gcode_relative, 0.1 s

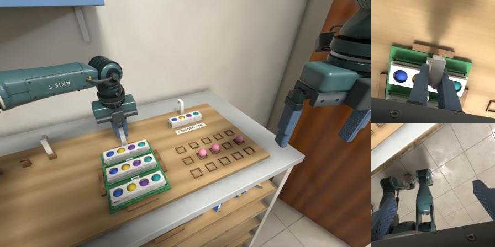R 323 -258 256, 0 0 -100, 0 -100 0, 110. L 583 140 93, 10 3 -99, 34 -94 0, 13. Base. Camera 116 -10 450, 81 -10 -58, -12 -99 0

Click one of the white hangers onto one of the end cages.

T2 G91 G1 X-0.3 Y-0.5 Z-2.8 A0.0 B0.0 C0.0 S8.6
